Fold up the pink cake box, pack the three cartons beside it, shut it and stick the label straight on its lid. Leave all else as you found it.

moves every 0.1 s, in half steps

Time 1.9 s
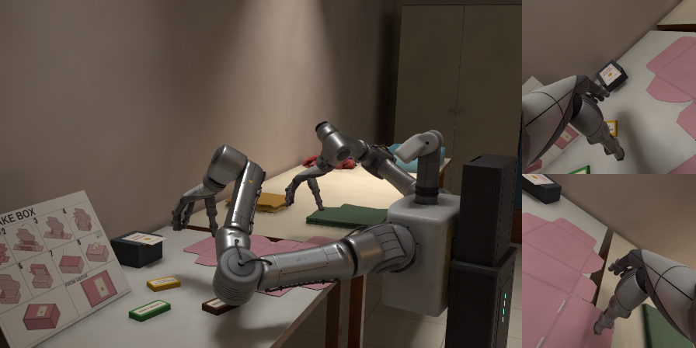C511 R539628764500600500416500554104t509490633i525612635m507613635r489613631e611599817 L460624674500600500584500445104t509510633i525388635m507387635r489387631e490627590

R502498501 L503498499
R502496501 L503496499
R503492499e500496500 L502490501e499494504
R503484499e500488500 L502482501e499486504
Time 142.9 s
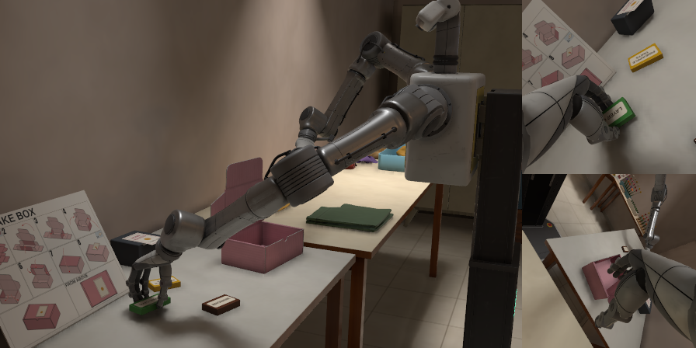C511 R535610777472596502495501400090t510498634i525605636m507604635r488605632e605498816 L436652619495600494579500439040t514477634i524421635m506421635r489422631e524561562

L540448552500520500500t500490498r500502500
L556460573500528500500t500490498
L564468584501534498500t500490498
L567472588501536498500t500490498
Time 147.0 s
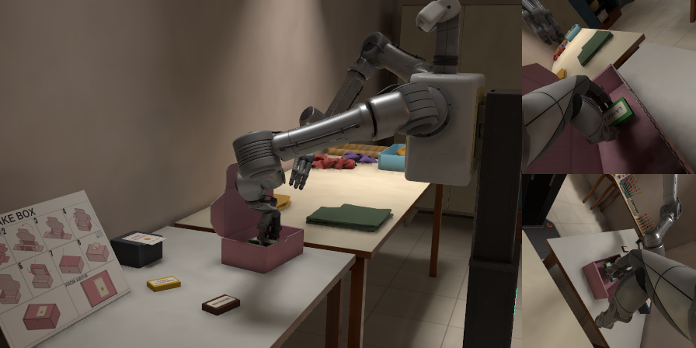C511 R535610777472596502495501400090t510498634i525605636m507604635r488605632e605498816 L508650725494600503447500415040t514477634i525421635m506421635r489422632e501564623

L497552501t498490498e510526519
L501534498t498490498r500502500e507518515
L501516498t498490498
Lt498490498
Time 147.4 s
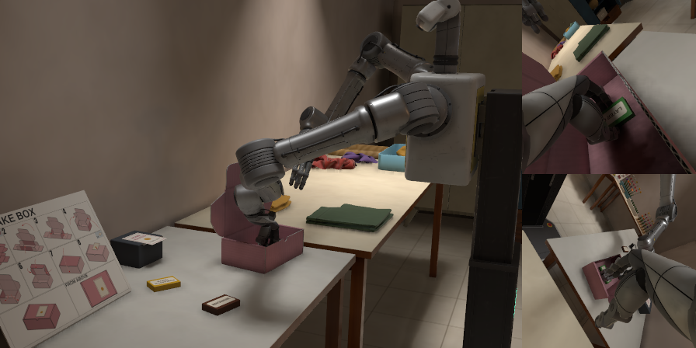C511 R535610777472596502495501400090t510498634i525605636m507604635r488605632e605498816 L508658726494600503447500415040t514477634i525421635m506421634r489422632e502568626

Lt499495500i500502500m500501500r500501500
Lt500499500i500499500m500500501r500500499
Lt500501500m500499500r500499500
L503496497i500499500r500499500
L503484497t500499499
L503464497t500499500
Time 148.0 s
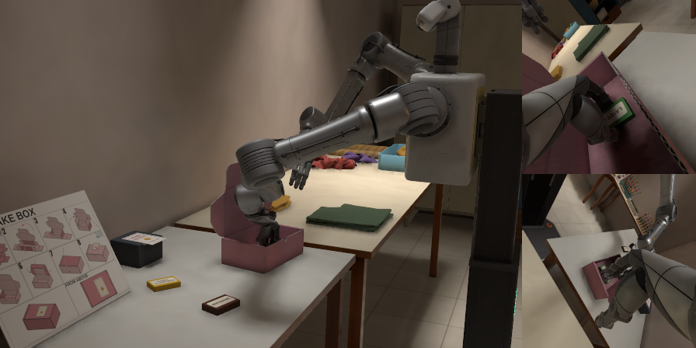C511 R535611777472596502495501400090t510498634i525605636m507604635r488605632e605498816 L508657725494600503447500415044t514479634i525420635m506420635r489420631e502568625

L503442497t500502500i500497500m500497500r500497500
L508424495t500503500
L512412492
L515406489i500499500r500497500e484442485
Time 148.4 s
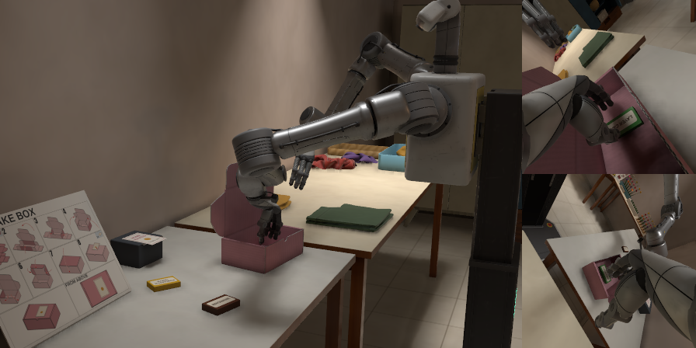C511 R535610777472596502495501400090t510498634i525605636m507604635r488605632e605498816 L509642725493600504447500415049t513482634i525417635m506417635r489418631e499559621

L507426471499502497500t499503500i500497500m500497500r500495500
L486464441497506497500i500496500m500496500
L469492420498508495500t499503500r500497500
L464500409500508496500t499504500i500496500m500496500r500496500
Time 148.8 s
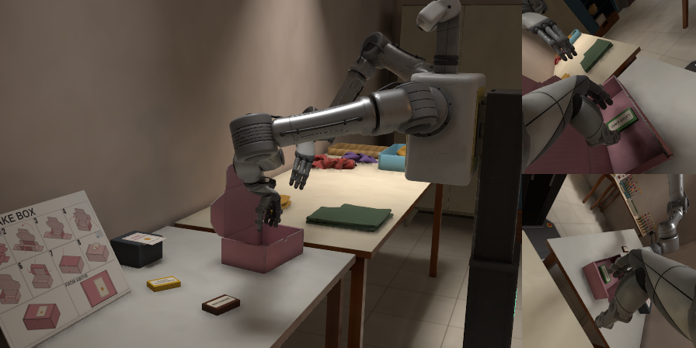C511 R536610777472596502495501400090t510498634i525605636m507604635r488605632e605498816 L507632714495600503444499417055t513485634i525413635m506413635r489413631e498551611

L464502409499506497500i500498500r500497500
L466502410497504497500t499505500i500495500m500495500r500496500
L465502412497504497500t500502500i500498500m500498500r500498500e512486447
L465504412498504499500t499504500i500495500m500496500r500496500
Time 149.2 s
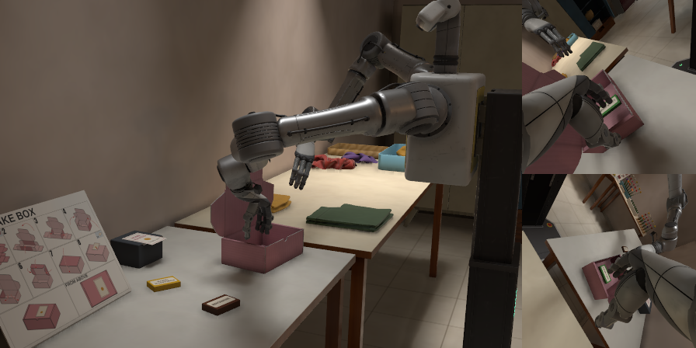C511 R535610777472596502495501400090t510498634i525605636m507604635r488605632e605498816 L499633695497600502441500419065t512489634i525409635m507409635r489408631e501548597

L465504412498504499500t500502500i500498500m500498500r500498500
L467504413t499505500i500495500m500495500r500495500
L467506413497502497500t500502500i500499500m500498500r500498500
L467506413497504497500t499504500i500496500m500496500r500496500e516494463
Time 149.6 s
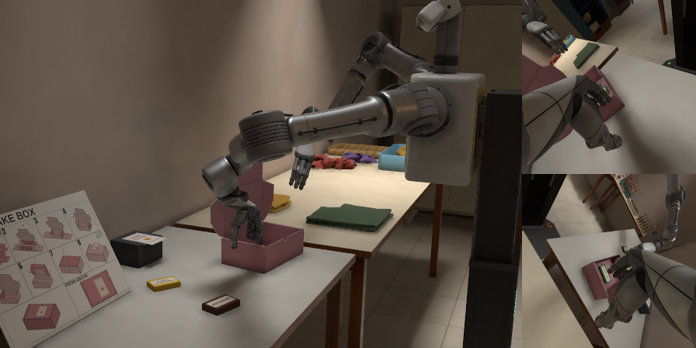C511 R535610777472596502495501400090t510498634i525605636m507604635r488605632e605498816 L491634676498600502439500421073t511493634i525405635m507404635r489404632e505546585

L468508415t500502500i500498500m500499500r500498500e515490467
L468510415498502499500t499505500i500495500m500496500r500495500
L471512414498502499500t500502500i500498500m500498501r500498500
L471512412498502499500t499504500i500496500m500495501r500496500
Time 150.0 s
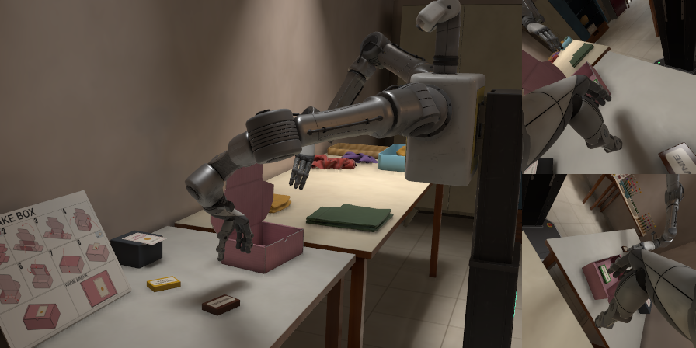C511 R535610777472596502495501400090t510498634i525605636m507604635r488605632e605499816 L484636658499600501437500422080t511497634i525401635m507401635r489400632e510545576

L471514414498502499500t500502500i500499500m500498500r500499500
L471516414498504499500t499505500i500496500m500496500r500495500e510502485
L474514417t500502500i500498500m500498500r500498500
L476508418498502499500t499504500i500495500m500495500r500495500
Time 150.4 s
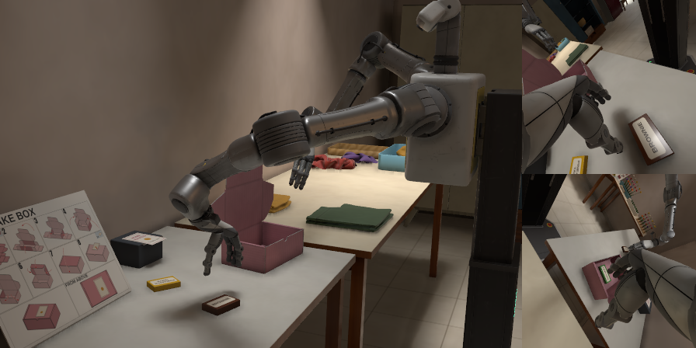C511 R535610777472596502495501400090t510498634i525605636m507604635r488605632e605498816 L478640639500600501436501423089t510502634i525397635m507397636r488396632e513545570

L481504437t499506500i500493500m500493500r500493500
L492502465t499506500
L496500488
L501498498
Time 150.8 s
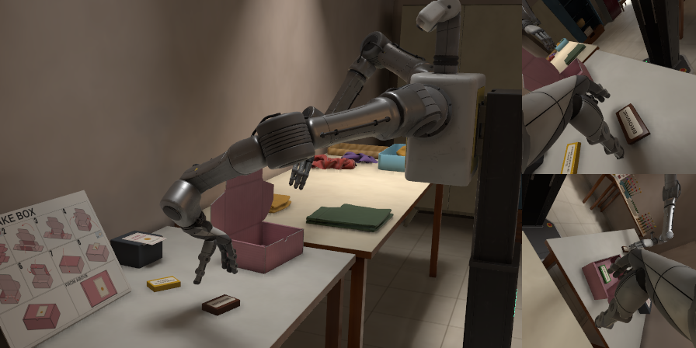C511 R535610776472596503495501400090t510498634i525605636m507604635r488605632e605498816 L475641630500600501435501424102t509508634i525390635m507390636r488389632e515546568

L502496501
hold
hold
hold
hold
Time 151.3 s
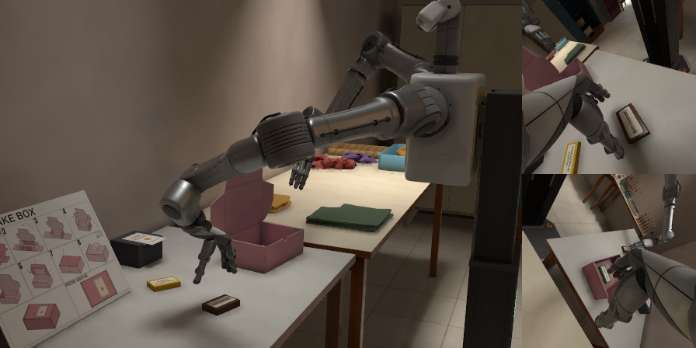C511 R535610777472596502495501400090t510498634i525605636m507604635r488605632e605498816 L475640630500600500435500424102t509508634i525390635m507390636r488389632e515545568

L503498503
hold
hold
hold
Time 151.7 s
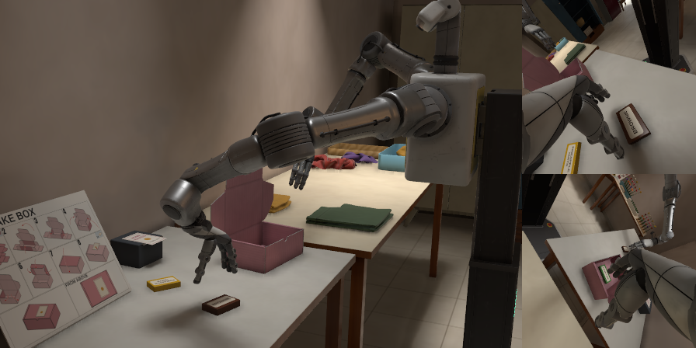C511 R535610777472596502495501400090t510498634i525605636m507604635r488605632e605498816 L475640630500600500435500424102t509508634i525390635m507390636r488389632e515545568

L517536489i500499500m500499500
L531574482t500498500i500502500m500501500r500501500e502536505
L527578485t500497501m500501500r500502500
L514556492t500493502i499505501m500502500r500504500
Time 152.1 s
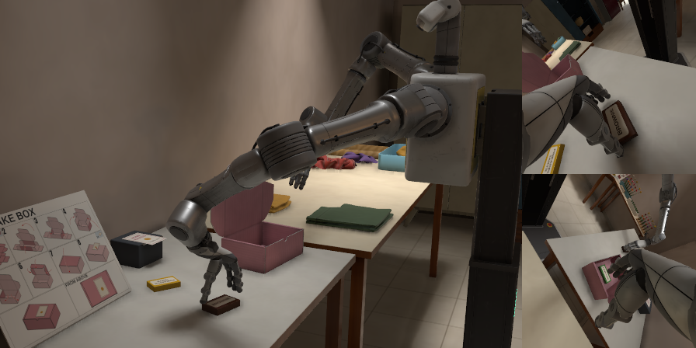C511 R535610777472596502495501400090t510498634i525605636m507604635r488605632e605499816 L479654628500600500435500424098t509506634i525392636m507391636r488391632e516551569

L508538497t500498500i500501500m500502500r500501500
L504524500t500501500m499500500r500502500
L504512501t499498500i500502500m500501500
L502502501t500500499i500501500m500503500
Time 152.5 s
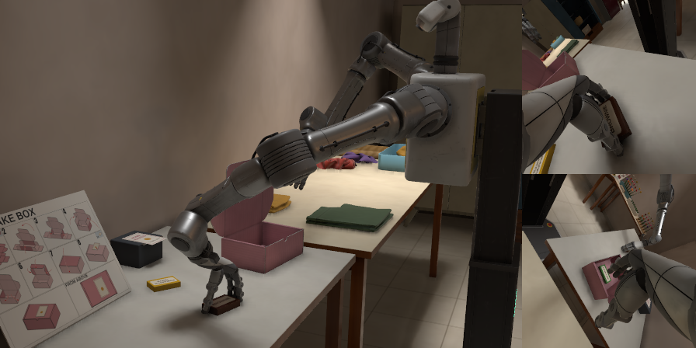C511 R535610777472596502495501400090t510498634i525605636m507604635r488605632e605498816 L479659627500600500435500424096t509505635i525394636m506392636r488393632e516555570

Lt499500500i500499500m501500500
Lt499497500i500502500m500501500r500503500
Lt500492501i500506501m500502500
Lt500503499i500499500m500501500r500500499
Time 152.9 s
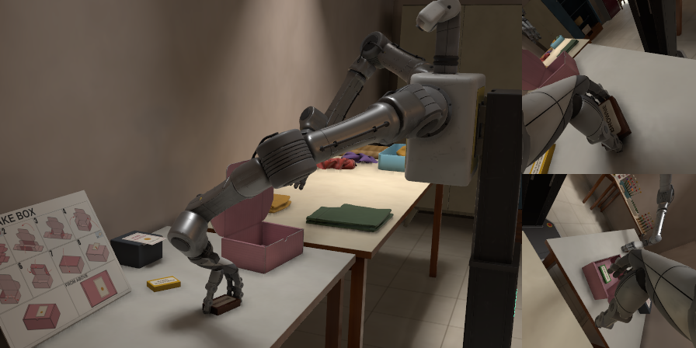C511 R535610777472596502495501400090t510498634i525605636m507604635r488605632e605498816 L479659627500600500435500424087t510499635i525398636m507394635r488396632e516555570

L502498501t500503498i500500499m500503500r500501500
Lt500502499
hold
Lt500497500i500501500m500502500
Lt500492501i500504501m500503500
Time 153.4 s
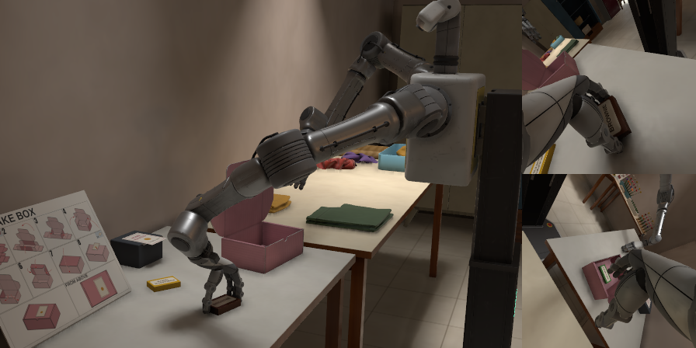C511 R535610777472596502495501400090t510498634i525605636m507604635r488605632e605498816 L479659627500600500435500424087t510500634i525398635m507397635r489396632e516555570

Lt500501500i500502500m500501500r500501500
Lt500500499i500502500m500502500r500503500
Lt500499500i500501500m500501500r500505500
Lt500493501i500503501m500502500r500502500
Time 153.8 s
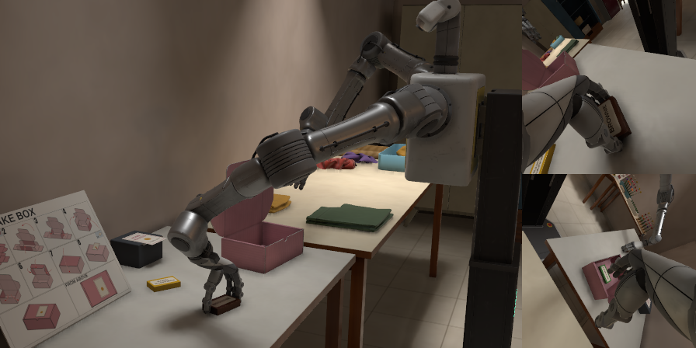C511 R535610777472596502495501400090t510498634i525605636m507604635r488605632e605498816 L479659628500600500435500424084t510499634i525400636m507399635r489400632e516555570

Lt500488501i500506501m500504500r500505500
Lt500489501r500501500
Lt500490500r500502500
Lt500491500
L502494501t500491500
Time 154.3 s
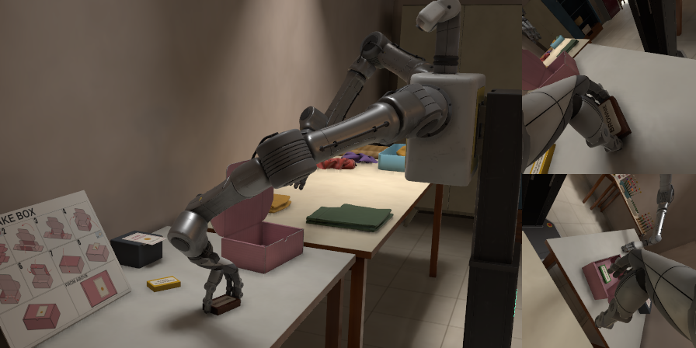C511 R535610777472596502495501400090t510498634i525605636m507604635r488605632e605498816 L479659628500600500435500424081t511497634i525401636m507400635r489400631e516555570

L502466501t500490500i499506500
L502434501498498499500t500490500m500503500
L499412502500488500500t500490500e504442478
L497404503500478500500t500490501
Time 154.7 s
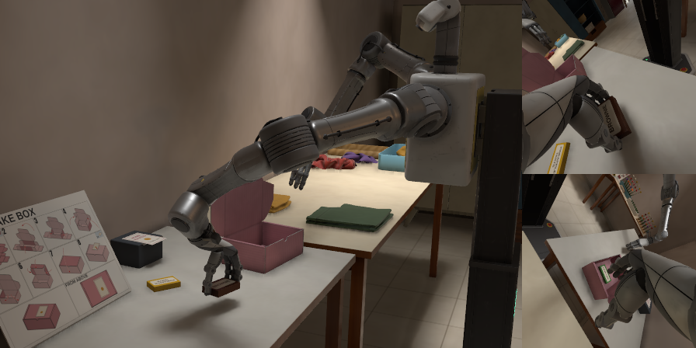C511 R535610777472596502495501400090t510498634i525605636m507604635r488605632e605498816 L479645628500600500440500420081t511497634i525401636m507400635r489400631e517547566

L492398505502468501500t500490501
L488394508502464501500t499490501
L487394512503462499500t499490500i500505500
L487394518503462499500t499490500r500502500e520438480
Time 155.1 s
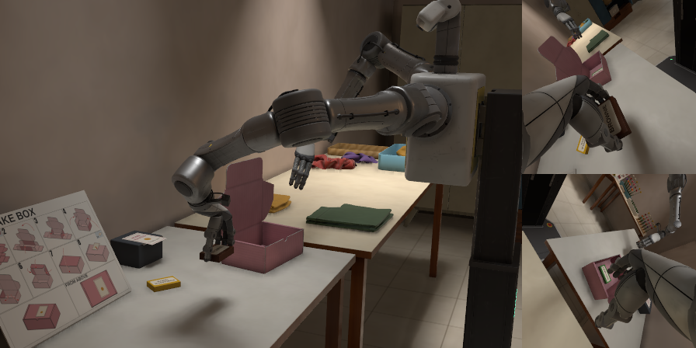C511 R535610777472596502495501400090t510498634i525605636m507604635r488605632e605498816 L476622630499600501464500407081t511497634i525401636m507400635r489400631e522533558

L490396526502460501500t499490500
L492402538502460501500t499490501
L498420555503462499500t499490501
L506442573502462501500t499490501
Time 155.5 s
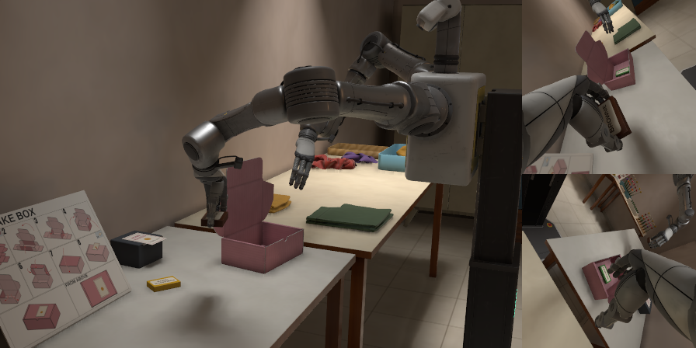C511 R535610777472596503495501400090t510498634i525605636m507604635r488605632e605498816 L474604640499600501492501400081t511498634i525401635m507400635r489401631e526522555

L514472587502460501500t499489500
L523498597502462501500t499489500
L531518599502462501500t499490500
L537530600504462501500t499490500
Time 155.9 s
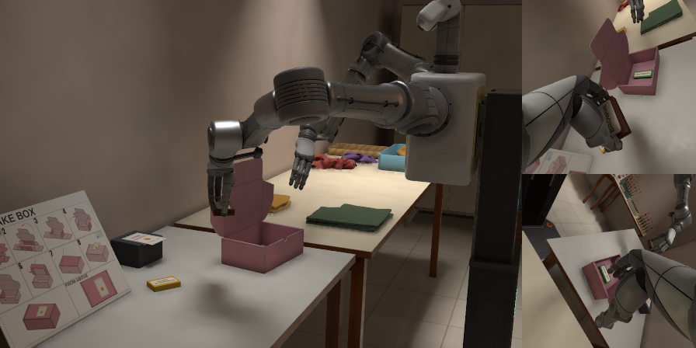C511 R535610777472596502495501400090t510498634i525605636m507604635r488605632e605498816 L478603657499600501518501402081t511497634i525401635m507400635r488401631e522523560

L541538595504462501500t499490500
L542542593503462503500t499490501
L540546592503460503500t499490501
L540546592503460503500t499490501e466616568
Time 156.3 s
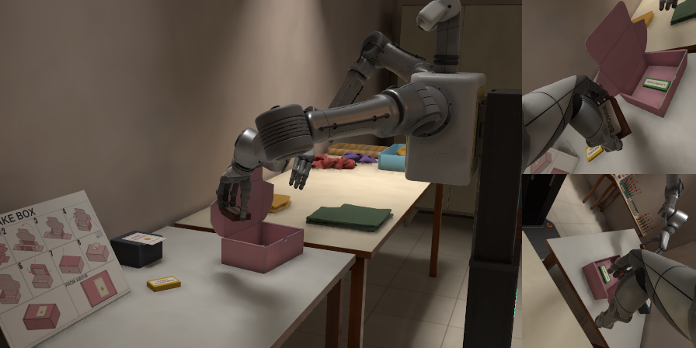C511 R535610777472596503495501400090t510498634i525605636m507604635r488605632e605498816 L487613680498600502548503412081t511497634i525401635m507400635r488401631e514542569

L541548590503460503500t499490500e470616585
L541550588504460501500t499490500e477616594
L544550587502460501500t499490500
L544550587501462503500t499490500
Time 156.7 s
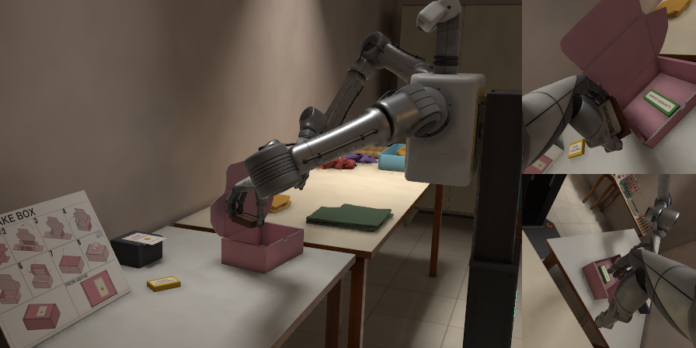C511 R535610777472596502495501400090t510498634i525605636m507604635r488605632e605499816 L495623699497600503571504430081t511497634i525401635m507400635r488401631e509565588

L541548584501464503500t499490500
L538544574499466502500t499490501e508578608
L527530547499478502500t498490501
L515514523499490502500t498490501
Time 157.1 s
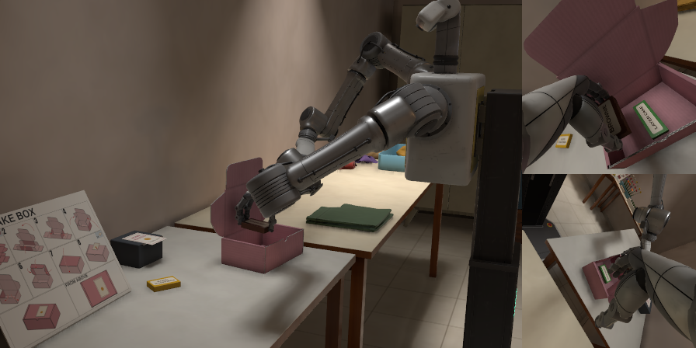C511 R535611777472596502495501400090t510498634i525605636m507604635r488605632e605498816 L502630713495600503584505446081t511498634i525401635m507400635r489401631e510581608

L505506504500496500500t498490500
Lt498490500
Lt498490500
Lt498490500
Lt498490500
Lt498490500
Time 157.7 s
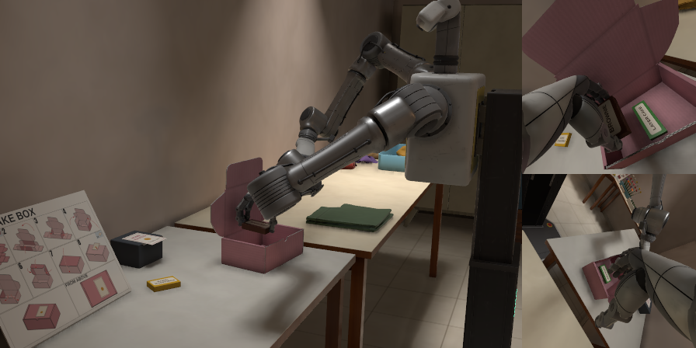C511 R535610777472596502495501400090t510498634i525605636m507604635r488605632e605498816 L502631713495600503585505447081t511497634i525401635m507400635r489401631e511582610

L501498496t498490500
Lt498490500
Lt498490501
Lt498490501
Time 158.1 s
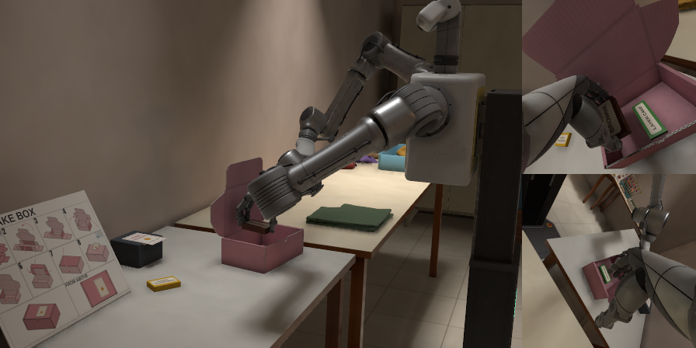C511 R535610777472596502495501400090t510498634i525605636m507604635r488605632e605498816 L502631713495600503584505447081t511498634i525401635m507401635r489401631e511582609

Lt498490501
Lt498489500i500506501m500504500
L499518497t498489500
L496552500499500497500t498489500
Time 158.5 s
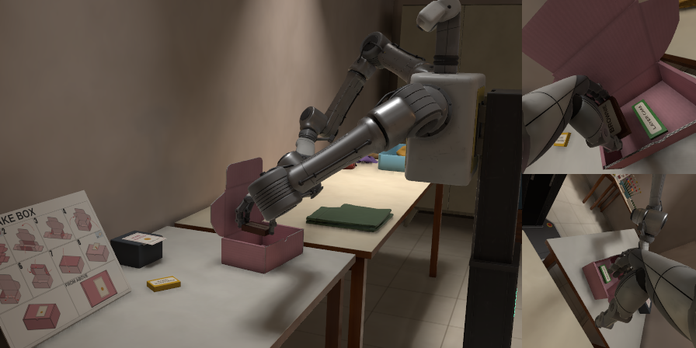C511 R535610777472596502495501400090t510498634i525605636m507604635r488605632e605498816 L501634713496600502584505447080t511498634i525401636m507401636r489401631e511583609

L492576503497500497500t498489500e516528508
L490584505497500497500t498489500e517528513
L492578503499500497500t498489500e517526511
L496570500500500496500t498489500e515526510
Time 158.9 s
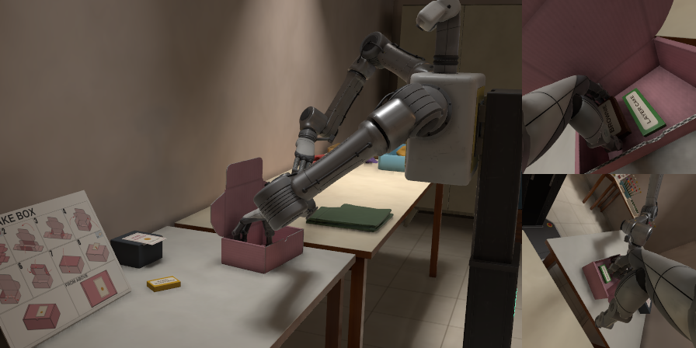C511 R535610777472596502495501400090t510498634i525605636m507604635r488605632e605498816 L500652714499600500584501447080t511498634i525401636m507401636r489401631e515589611

L498552499t498489500e514520509
L500534500t498489500
L501518498500500500500t498489500
Lt498489500
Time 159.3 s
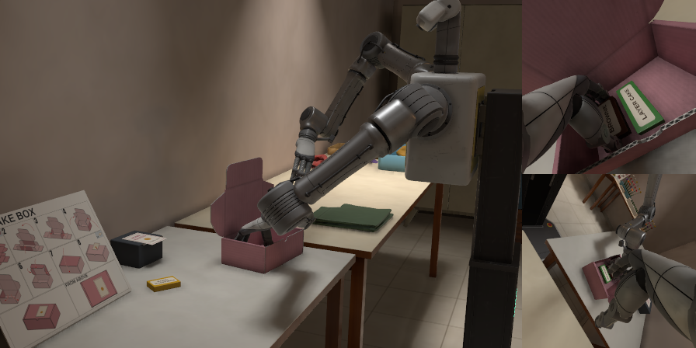C511 R535610777472596502495501400090t510498634i525605636m507604635r488605632e605498816 L499658714500600500585500447080t511498634i525401636m507401635r489401631e517592612

Lt499494500i500503500m500502500r500501500
Lt500500501i500499500m500500501r500499500
Lt500500501m500499500
L501496496t500499500
L501484496t500499500
L501464498500500500500t500500499i500499500m500499500r500499500
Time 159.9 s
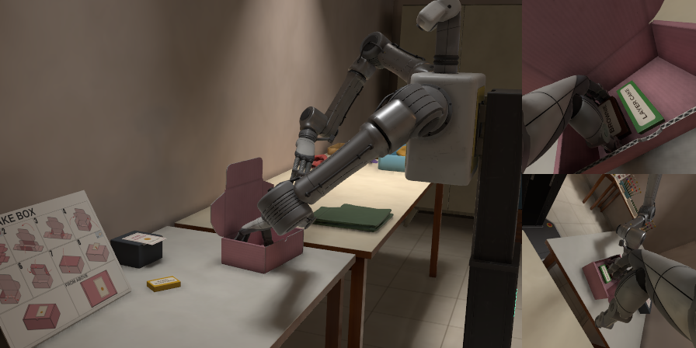C511 R535611777472596502495501400090t510498634i525605636m507604635r488605632e605498816 L499657714500600500585500447083t510499634i525400636m507400635r489400631e517592612

L505442498501500503500t499504500i500496500m500496500r500496500
L511422493504500506500e482474491
L514410490504500506500m500497500r500496500e479468488
L515406489502500505500m500498500e478464491
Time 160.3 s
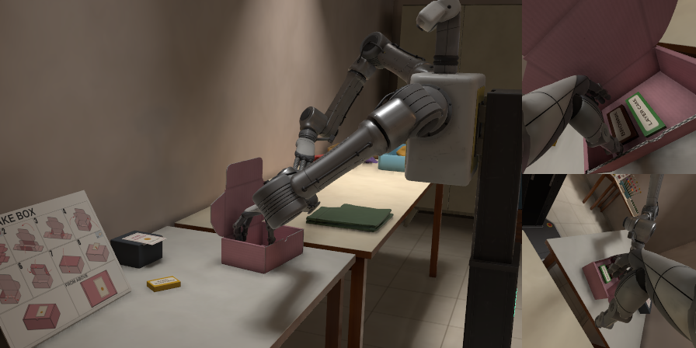C511 R535610777472596502495501400090t510498634i525605636m507604635r488605632e605498816 L501642713496600502585504447091t510503634i525396636m507396635r488396631e513587610

L504424472501492503500i500499500r500498500e484470485
L481458443500476500500i500498500e496482466
L462482421499464497500m500499500e505490453
L454490414499462497500e508492450
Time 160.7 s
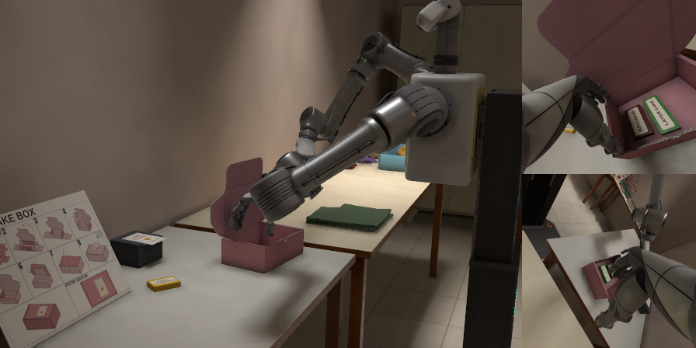C511 R535610777472596502495501400090t510498634i525605636m507604635r488605632e605498816 L499632705495600502590505457093t510504634i525394636m507395635r488394631e512583603

L450492412499462497500t500501500r500499500e508490450
L445492415499460497500e508486452
L441492418499460497500i500499500m500499500e507486458
L434494421500462500500e506486466
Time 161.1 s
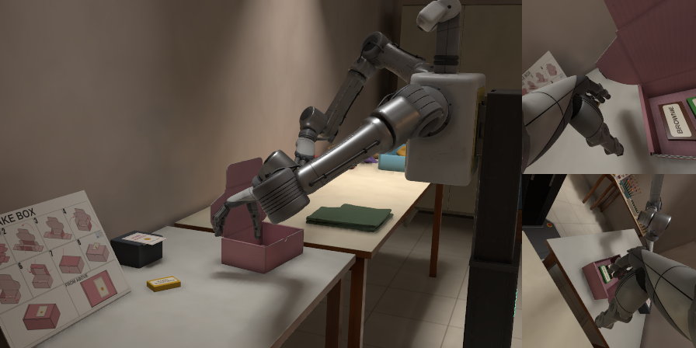C511 R535610777472596502495501400090t510498634i525605636m507604635r488605632e605498816 L485630685498600501599503488095t510505634i525394636m507394635r488393631e514580592

L428500430500462500500r500499500e503488475
L420502435498460499500e499490491
L414506446498462499500t500501500m500499500e494492504
L409512457500462500500e490498520
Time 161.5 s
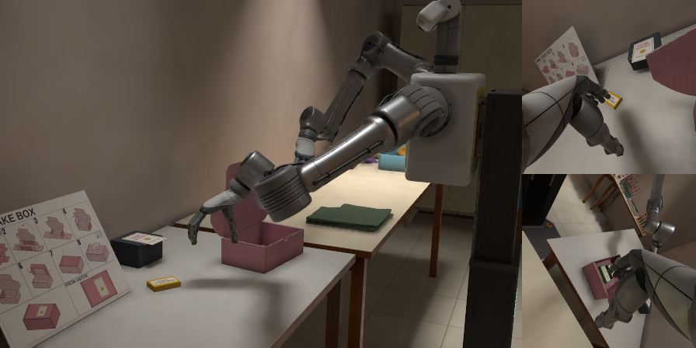C511 R535610777472596502495501400090t510498634i525605636m507604635r488605632e605498816 L468631671499600500599501517096t510505634i525393636m507393635r488392631e515578588

L406520466500462500500i500499500r500499500e487504534
L406528471498462499500e486508548
L411532468500462500500t500501500m500499500e487510551
L420532463499464502500e489508545
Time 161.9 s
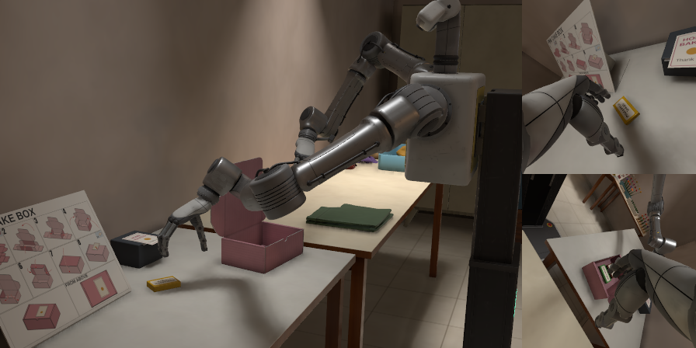C511 R535610777472596502495501400090t510498634i525605636m507604635r488605632e605498816 L448637664501600500590499544098t509506634i525392636m507392635r488391632e512578596

L440526466499472502500
L468514482499486502500
L490504492499494502500
hold
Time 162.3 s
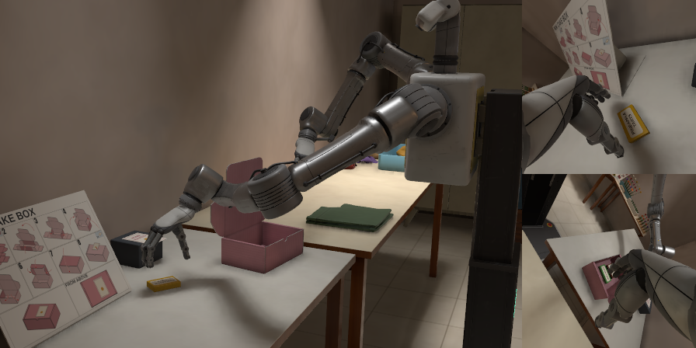C511 R535610777472596502495501400090t510498634i525605636m507604635r488605632e605498816 L439641659501600500583500556099t509507634i525392636m507392635r488391632e511579600

L502498501
hold
hold
hold
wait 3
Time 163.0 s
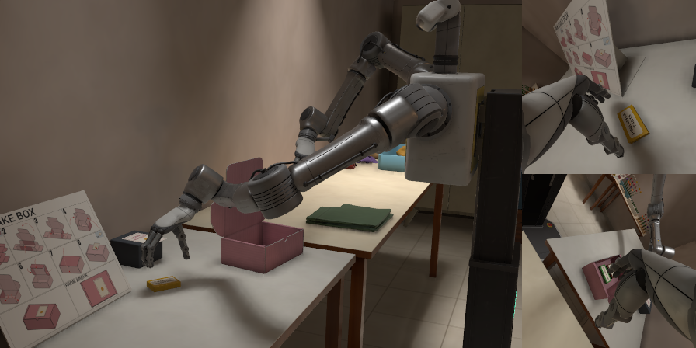C511 R535610777472596502495501400090t510498634i525605636m507604635r488605632e605498816 L439641659500600500583500556099t509507634i525392636m507392635r488391632e511579600

L492538514500502500500t500499500
L483574528500504500500t500494501i499503501m500502500r500503500
L485576522t500498500i499502500m500503500
L492556510i499500500m500501500r500504500
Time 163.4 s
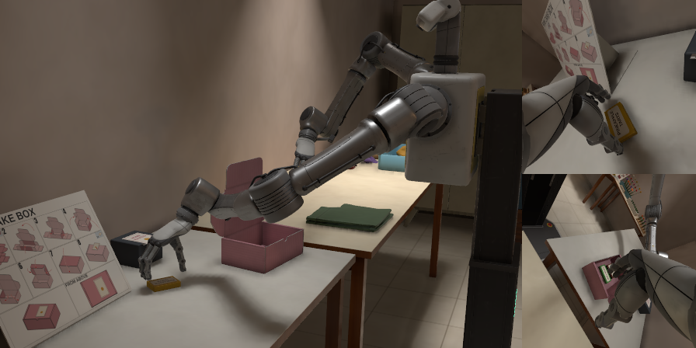C511 R535610777472596502495501400090t510498634i525605636m507604635r488605632e605498816 L436652663501600499584500555093t510503635i525394636m507393635r488394631e512584608

L499538502501500503500t500496500i500502500m500501500r500503500
L503524499t500500499i500500499m500503500e501508513
L503512499t500498499i501502499
Lt500501500m499500500
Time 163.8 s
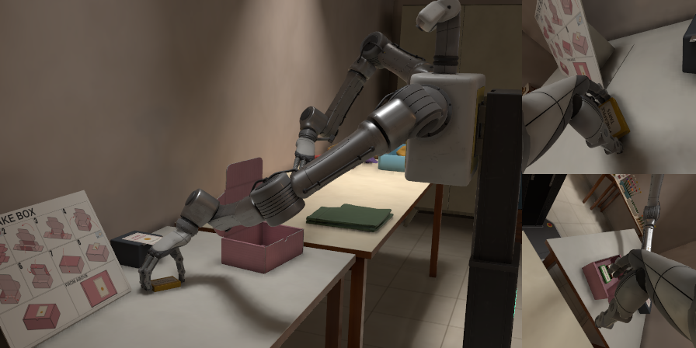C511 R536610777472596502495501400090t510498634i525605636m507604635r488605632e605498816 L436659664500600500584500555090t510502634i525395635m507396635r488397631e513586610

Lt500495501i500502501m500502500
L503498499t500498500i500502500m500501500r500501500
Lt500501500i500501500m501500500r500503500
Lt500498500i500503500m500501500
